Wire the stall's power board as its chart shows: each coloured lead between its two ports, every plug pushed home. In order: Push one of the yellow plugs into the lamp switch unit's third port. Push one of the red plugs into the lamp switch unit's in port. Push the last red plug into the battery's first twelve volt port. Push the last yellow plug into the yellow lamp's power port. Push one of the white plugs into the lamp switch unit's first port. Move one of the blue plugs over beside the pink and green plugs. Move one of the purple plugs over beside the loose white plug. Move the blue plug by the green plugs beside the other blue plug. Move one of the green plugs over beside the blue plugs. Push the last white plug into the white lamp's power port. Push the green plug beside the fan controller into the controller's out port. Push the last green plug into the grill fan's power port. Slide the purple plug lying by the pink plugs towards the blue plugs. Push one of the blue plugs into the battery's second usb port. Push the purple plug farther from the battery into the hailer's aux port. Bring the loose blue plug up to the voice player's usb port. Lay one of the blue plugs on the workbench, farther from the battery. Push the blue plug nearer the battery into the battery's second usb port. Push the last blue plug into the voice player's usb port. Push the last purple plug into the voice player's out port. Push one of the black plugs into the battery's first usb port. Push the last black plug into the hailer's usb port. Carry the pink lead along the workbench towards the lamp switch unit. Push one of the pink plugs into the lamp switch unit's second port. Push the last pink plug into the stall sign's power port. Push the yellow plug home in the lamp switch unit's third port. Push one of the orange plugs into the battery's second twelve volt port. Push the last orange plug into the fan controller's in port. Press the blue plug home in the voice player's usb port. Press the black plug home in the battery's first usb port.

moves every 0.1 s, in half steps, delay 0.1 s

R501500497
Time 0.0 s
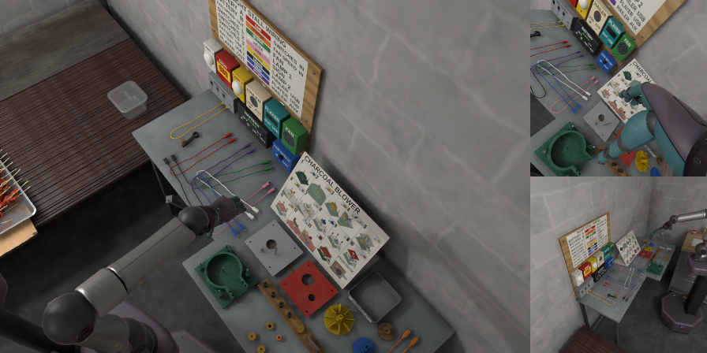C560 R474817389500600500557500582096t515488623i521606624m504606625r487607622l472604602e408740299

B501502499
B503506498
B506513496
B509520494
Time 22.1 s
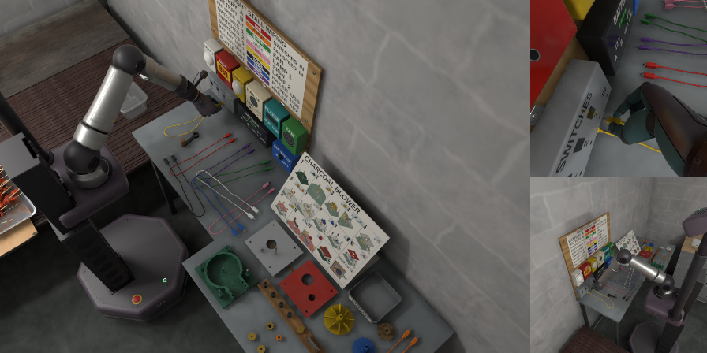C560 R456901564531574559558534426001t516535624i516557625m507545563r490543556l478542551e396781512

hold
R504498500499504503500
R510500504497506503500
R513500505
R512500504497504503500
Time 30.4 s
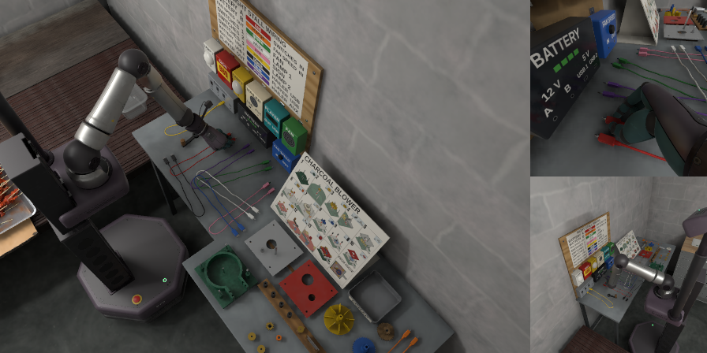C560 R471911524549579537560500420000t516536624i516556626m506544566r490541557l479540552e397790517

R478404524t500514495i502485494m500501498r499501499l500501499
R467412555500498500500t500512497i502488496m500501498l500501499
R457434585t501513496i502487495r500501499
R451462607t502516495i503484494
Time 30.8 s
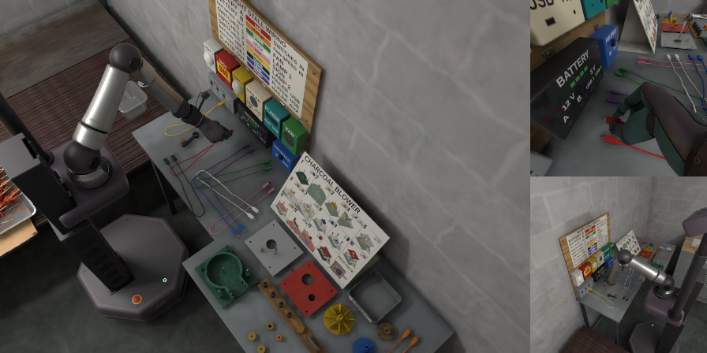C560 R468898527549579537561500420001t515535624i516556626m506545563r490542556l478541551e392779512

R450486618t501514495i502486495r500501499e472510522
R462514611t501512496i502488496r500501500
R477536596
R499542572
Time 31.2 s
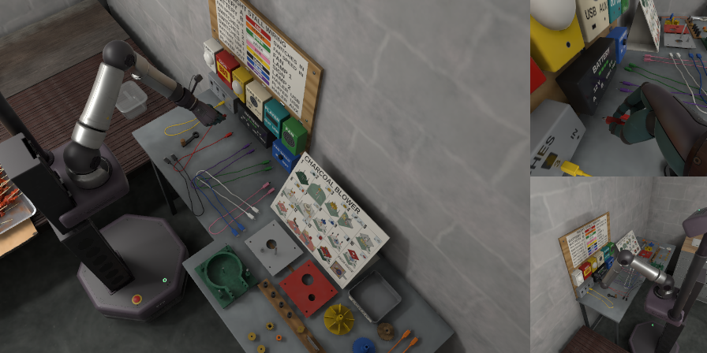C560 R461894544549579537561500421001t515535624i516557626m507545562r490543556l478542550e388779514

R516538548i502487495
R517524525
hold
hold
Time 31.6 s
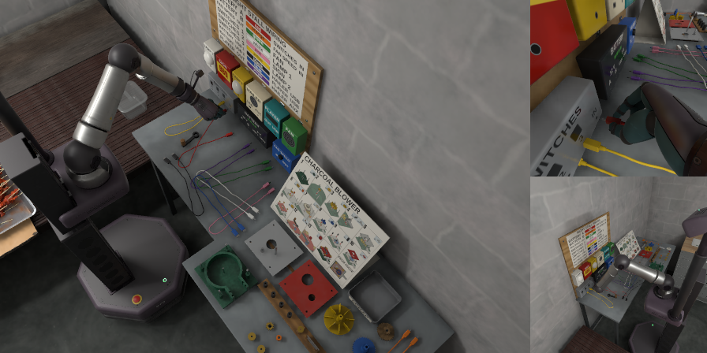C560 R462900554549579537561500421001t515535624i516557626m507545562r490543556l478542550e390787519

R502500499
hold
hold
hold
R504498500500502500500
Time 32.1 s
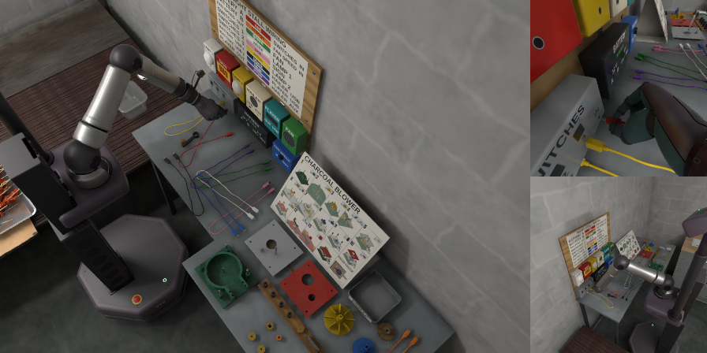C560 R463901555549579537561500421001t515535624i516557626m507545562r490543556l478542550e390788519

R510498504501504502500
R513498505
R513500505500504500500
R509500505500506500500
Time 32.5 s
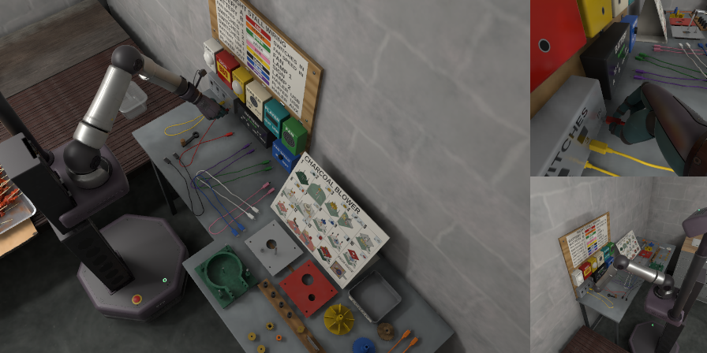C560 R464901556549579537560501420001t515535624i516557626m507545562r490543556l478542550e392788519

R505500507500508500500
R505498507500510500500t504514495i503485494
R506498508500508500500t504517494i503482493
R506498508500506500500t504519493i503480492
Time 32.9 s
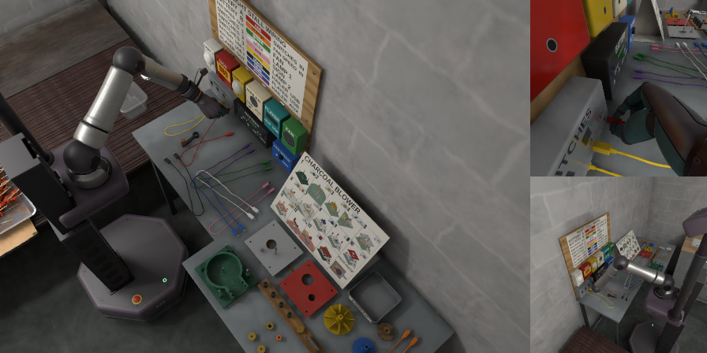C560 R465901557550579534556500417000t515536624i516557626m507545562r490543556l478542550e393790519

R508498508t504521492i504478491
R508498508t505523491i505475489
Rt505524490i505474488
Rt506523490
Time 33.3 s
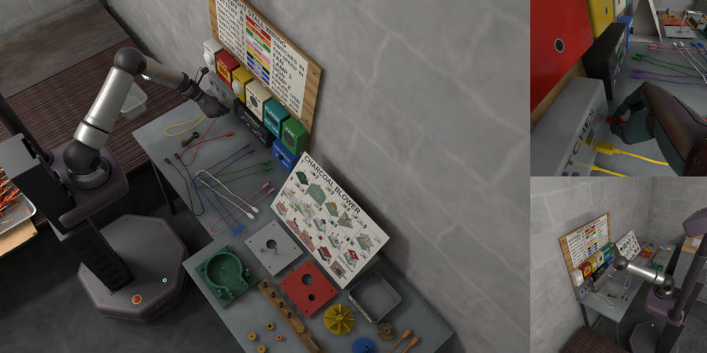C560 R465901557551580533554500416000t514537624i516558626m507545562r490543556l478542550e393791519

hold
hold
hold
hold
